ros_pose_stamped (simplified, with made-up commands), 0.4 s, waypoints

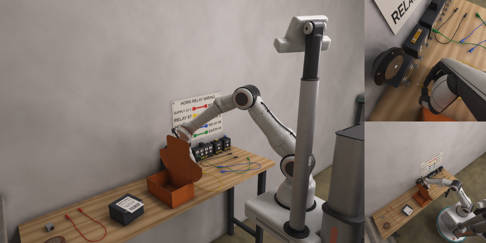R 691 254 39, 21 58 -79, 10 -82 -57, 0, tips 25 53 154, 27 78 156, 9 64 88, -14 61 79, -32 60 72. Base. Camera -528 894 761, 83 -48 -28, -51 -86 -5
pose: {position: {x: 0.6912, y: 0.2544, z: 0.0395}, orientation: {x: -0.946, y: -0.016, z: -0.113, w: 0.302}}
gripper: {position: 0.0000}
thumb: {thumb_x: 0.0254, thumb_y: 0.0533, thumb_z: 0.1541}
index: {index_x: 0.0267, index_y: 0.0776, index_z: 0.1563}
middle: {middle_x: 0.0092, middle_y: 0.0640, middle_z: 0.0884}
ring: {ring_x: -0.0144, ring_y: 0.0612, ring_z: 0.0789}
little: {little_x: -0.0317, little_y: 0.0596, little_z: 0.0717}
base: {forward: 0.0000, left: 0.0000, turn_left: 0.000}

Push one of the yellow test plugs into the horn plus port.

pose: {position: {x: 0.6912, y: 0.2555, z: 0.0405}, orientation: {x: -0.946, y: -0.016, z: -0.114, w: 0.302}}
gripper: {position: 0.0005}
thumb: {thumb_x: 0.0276, thumb_y: 0.0663, thumb_z: 0.1461}
index: {index_x: 0.0285, index_y: 0.0677, index_z: 0.1513}
middle: {middle_x: 0.0092, middle_y: 0.0649, middle_z: 0.0870}
ring: {ring_x: -0.0153, ring_y: 0.0623, ring_z: 0.0772}
little: {little_x: -0.0313, little_y: 0.0605, little_z: 0.0711}
